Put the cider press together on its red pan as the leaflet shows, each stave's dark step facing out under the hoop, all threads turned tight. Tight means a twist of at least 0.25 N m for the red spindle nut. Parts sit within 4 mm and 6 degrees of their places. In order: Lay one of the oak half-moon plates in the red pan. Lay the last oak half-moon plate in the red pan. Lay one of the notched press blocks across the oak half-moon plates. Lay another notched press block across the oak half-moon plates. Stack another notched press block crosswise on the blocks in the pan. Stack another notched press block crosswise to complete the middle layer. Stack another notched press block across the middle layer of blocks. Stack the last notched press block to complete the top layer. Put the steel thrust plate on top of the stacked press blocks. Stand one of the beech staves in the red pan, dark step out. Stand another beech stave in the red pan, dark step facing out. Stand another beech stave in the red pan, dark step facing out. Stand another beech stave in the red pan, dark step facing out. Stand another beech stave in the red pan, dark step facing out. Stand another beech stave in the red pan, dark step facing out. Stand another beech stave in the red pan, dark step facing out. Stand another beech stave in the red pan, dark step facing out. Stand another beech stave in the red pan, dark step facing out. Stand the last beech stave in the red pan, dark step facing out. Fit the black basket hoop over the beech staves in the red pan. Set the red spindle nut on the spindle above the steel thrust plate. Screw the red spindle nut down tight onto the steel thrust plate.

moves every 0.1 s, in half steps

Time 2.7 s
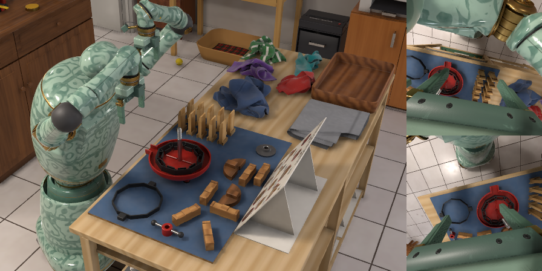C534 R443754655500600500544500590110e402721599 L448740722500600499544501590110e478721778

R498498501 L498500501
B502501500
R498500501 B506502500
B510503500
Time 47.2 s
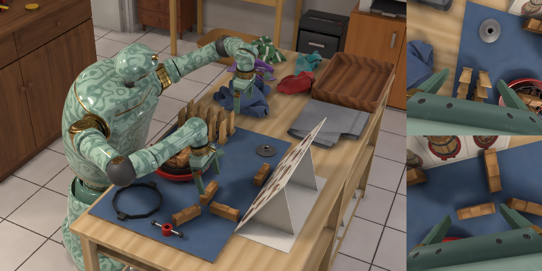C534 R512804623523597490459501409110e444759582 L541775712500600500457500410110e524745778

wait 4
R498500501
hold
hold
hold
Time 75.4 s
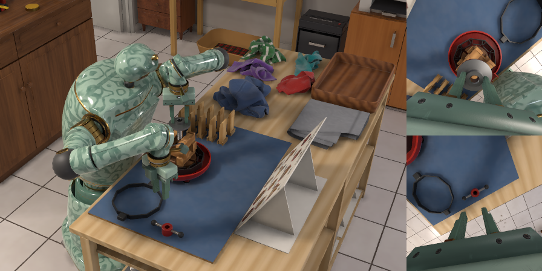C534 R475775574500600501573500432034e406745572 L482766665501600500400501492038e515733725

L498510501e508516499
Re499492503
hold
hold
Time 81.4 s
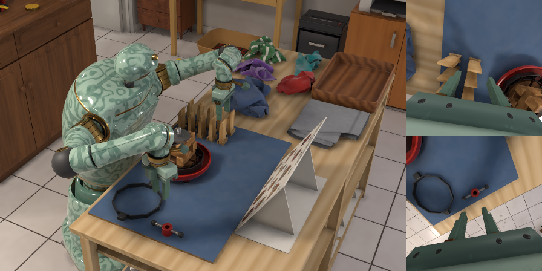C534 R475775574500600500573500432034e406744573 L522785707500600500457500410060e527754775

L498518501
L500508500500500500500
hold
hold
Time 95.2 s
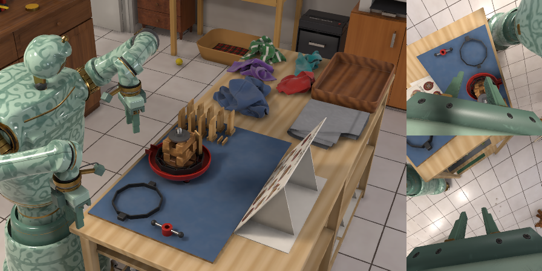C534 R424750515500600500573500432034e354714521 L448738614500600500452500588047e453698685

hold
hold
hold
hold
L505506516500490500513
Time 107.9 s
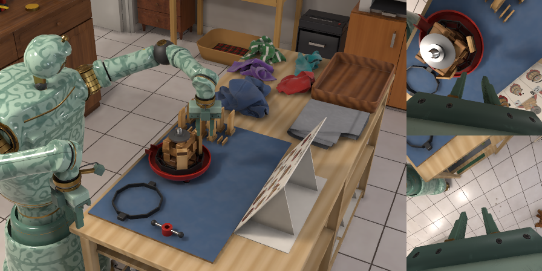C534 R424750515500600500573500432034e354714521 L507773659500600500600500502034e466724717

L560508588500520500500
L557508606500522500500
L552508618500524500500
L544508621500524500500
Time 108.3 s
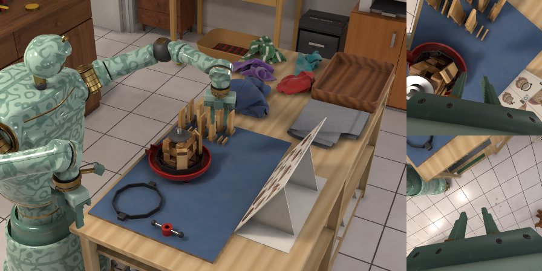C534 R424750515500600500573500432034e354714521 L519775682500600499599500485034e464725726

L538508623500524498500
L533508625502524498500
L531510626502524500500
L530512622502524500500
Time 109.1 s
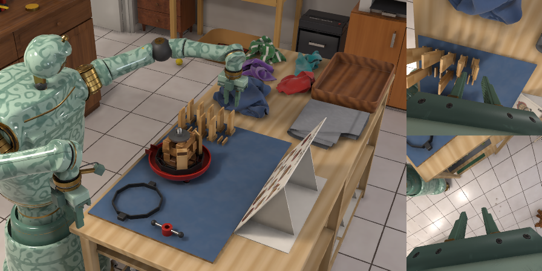C534 R424750515500600500573500432034e354714521 L531783724499600500590500457034e460731738

L501520510500502498500
L500522502
L498516500
L498506498
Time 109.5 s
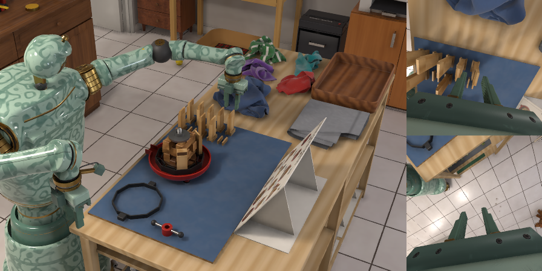C534 R424750515500600500573500432034e354714521 L531787725500600500590500457034e460733739

hold
hold
hold
L502510496
L507524492
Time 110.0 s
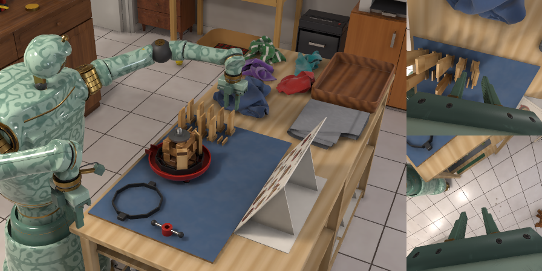C534 R424750515500600500573500432034e354714521 L531787725500600500590499457034e460733739

L504538494
L500544500
L498540502
L498532500
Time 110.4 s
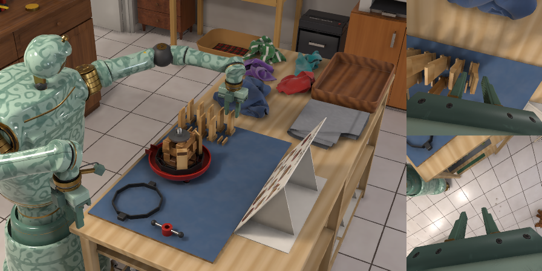C534 R424750515500600500573500432034e354714521 L532796724500600500590500457034e461737738

L500518500
L500504500500500500466
hold
hold
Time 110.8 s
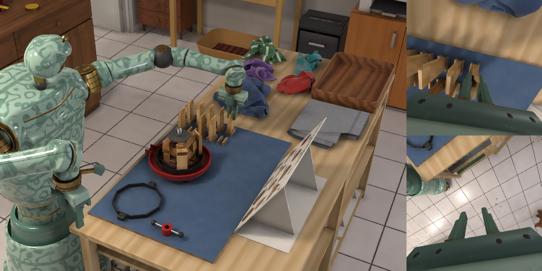C534 R424750515500600500573500432034e354714521 L532799724500600500590500457013e461738738

hold
L500496500
L500484500
L500472500
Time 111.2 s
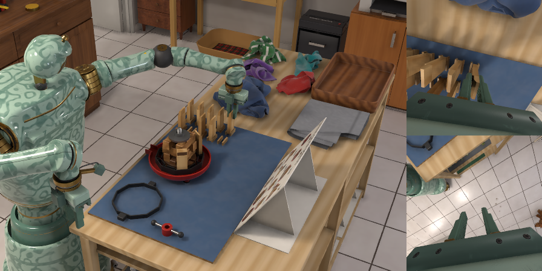C534 R424750515500600500573500432034e354714521 L532797724500600500590500457013e461738738

L500472500
L498478500500502498500
L496474494500510500500
L493466483500522502500
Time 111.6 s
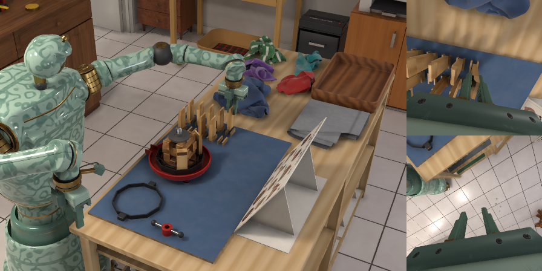C534 R424750515500600500573500432034e354714521 L532791723500600500588500452013e461735738

L488468465500544502500
L484476449500564500500e496480500
L479482434498580502500e498476494
L477482428498588502500
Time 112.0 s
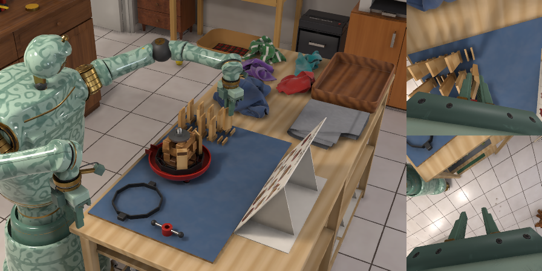C534 R424750515500600500573500432034e354714521 L528786711500600500553500415013e460731737

L475482424500592502500
L475484424500594502500
L475484424500594502500
L475484424498592502500
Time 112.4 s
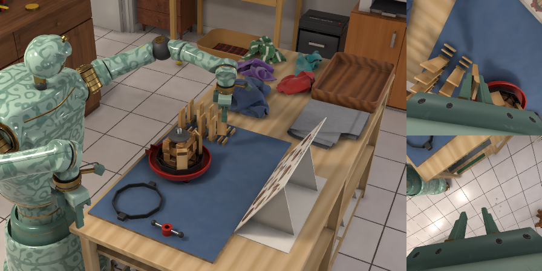C534 R424750515500600500573500432034e354714521 L523783695500600501486501401013e461727733

L475484426498592502500
L475484426500594502500
L475484426500594502500
L475484424500594502500
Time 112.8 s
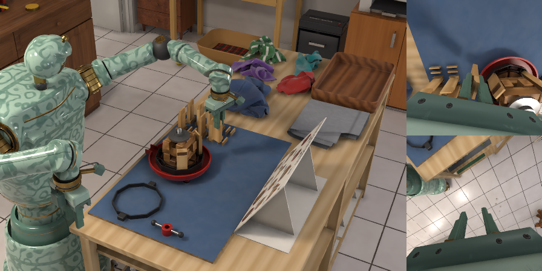C534 R424750515500600500573500432034e354714521 L517780678500600501426501433013e463724727

L477482424500594502500
L477484426498592502500
L475488434498582500500
L470496446500570500500
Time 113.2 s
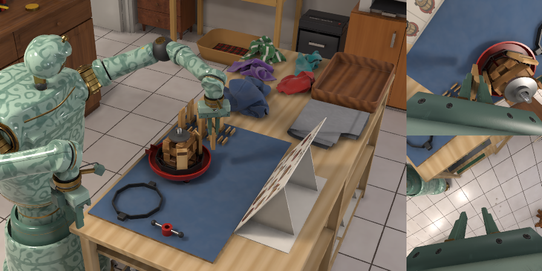C534 R424750515500600500573500432034e354714521 L512777663501600501400501492013e465721719

L458510465500550502500
L449524480498532502500
L452528493498516500500
L464522501
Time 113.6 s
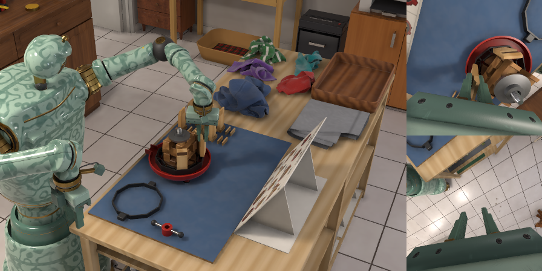C534 R424750515500600500573500432034e354714521 L503782659501600500401501513013e465722720

L480512503
L492504501500500502500
hold
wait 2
L500500500
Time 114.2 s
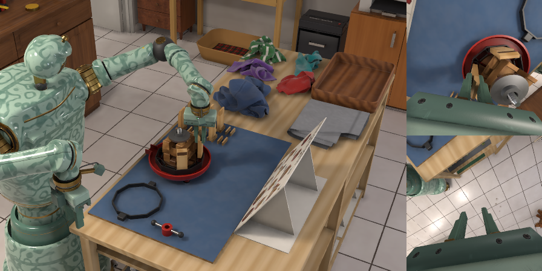C534 R424750515500600500573500432034e354714521 L501783660500600500401500513013e465722722

L498504500
L496508500498500500500
L496508500
L498510500
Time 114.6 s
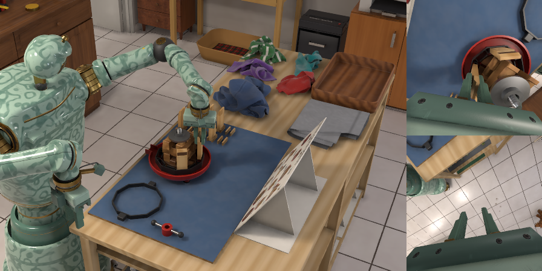C534 R424750515500600500573500432034e354714521 L501785659500600499401500513013e465723722

L500510500
L500510502
L498510502
L498510500
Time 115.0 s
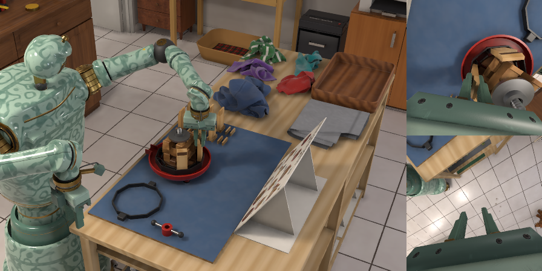C534 R424750515500600500573500432034e354714521 L501787660500600499401500513013e465725722

L498510500
L498510500
L498510502
L498510502
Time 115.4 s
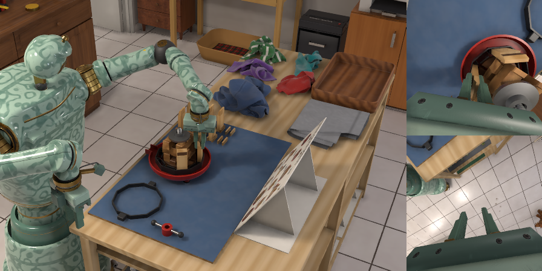C534 R424750515500600500573500432034e354714521 L501790659501600499401501513013e465726722

L498508500
L498504500
hold
hold
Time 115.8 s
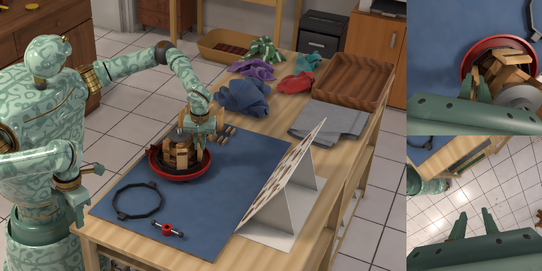C534 R424750515500600500573500432034e354714521 L501791659501600499401501513013e466726722

L498500502500500500510
L498500502500500500507
hold
L500498500
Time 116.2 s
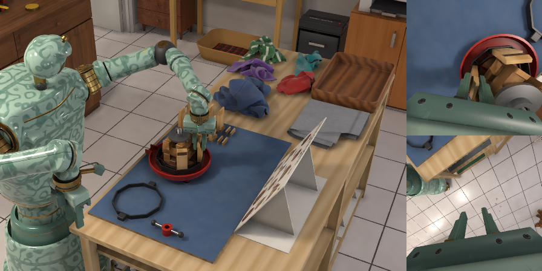C534 R424750515500600500573500432034e354714521 L501791660501600499401501513020e465727722

L500492500
L498476500
L498462500
L500456500
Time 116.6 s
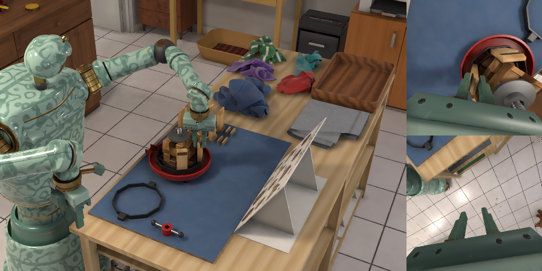C534 R424750515500600500573500432034e354714521 L501787660501600499401501513020e465725722

L500456500
L500468502
L501474508500502500500
L504466526500504500500
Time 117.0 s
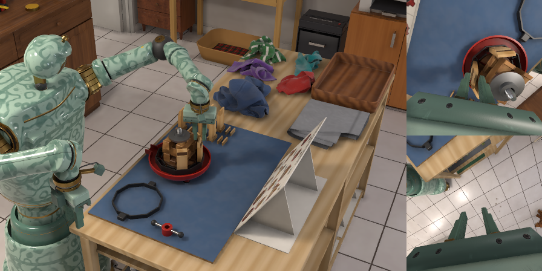C534 R424750515500600500573500432034e354714521 L501779660501600499401501513020e464721723

L510462553500508500500
L516474585502514500500
L521490608502520500514e471500564
L524504618502520502500e467506568
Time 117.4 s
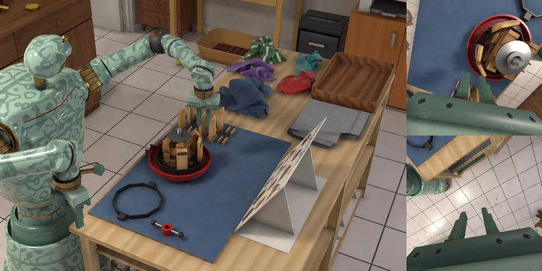C534 R424750515500600500573500432034e354714521 L505774677501600499403501523032e459720733

L524514622502520502500e471522564
L522520622502522500500e471536564
L520526612502520500500e474538554
L518528591502516500500e479534541
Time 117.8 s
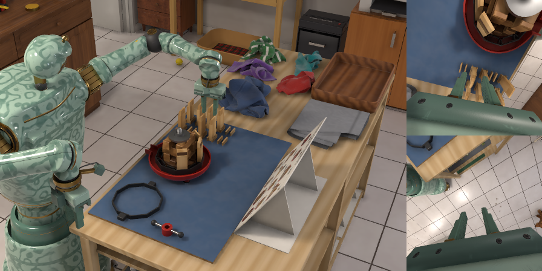C534 R424750515500600500573500432034e354714521 L510778702501600499408501538034e453726747

L511528567502512500500e484528529
L505524536
L503522514
L500522504
